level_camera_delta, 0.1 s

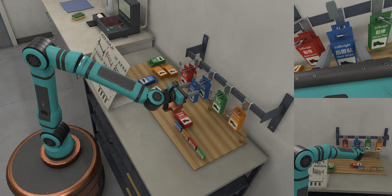R 248 802 922, 88 7 48, 48 0 -88, 56. Base. Camera 1031, 2 69 73, 100 -3 0

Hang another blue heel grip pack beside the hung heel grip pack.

R525502513500500500492 B500500500
